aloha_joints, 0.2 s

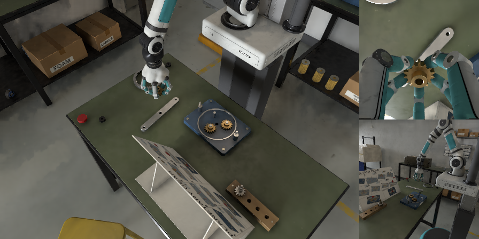R joints 9 24 128 0 28 -89, 463 -63 978, 1 0 -100, 18 98 0, 38, tips 0 -27 145, 25 -8 145, 15 22 146, -16 22 145, -26 -8 145. Torso joints 795. Base. Camera 901 598 1839, -38 -45 -81, -74 67 -3
[0.155, 0.421, 2.230, -0.004, 0.482, -1.545, 0.24, 0.000, -0.027, 0.145, 0.025, -0.008, 0.145, 0.015, 0.022, 0.146, -0.016, 0.022, 0.145, -0.026, -0.008, 0.145, 0.795, 0.000, 0.000, 0.000]

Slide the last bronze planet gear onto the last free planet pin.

[0.043, 0.358, 2.330, 0.009, 0.450, -1.454, 0.15, 0.000, 0.001, 0.127, -0.014, 0.004, 0.116, -0.008, -0.011, 0.117, 0.008, -0.011, 0.116, 0.012, 0.004, 0.117, 0.795, 0.000, 0.000, 0.000]
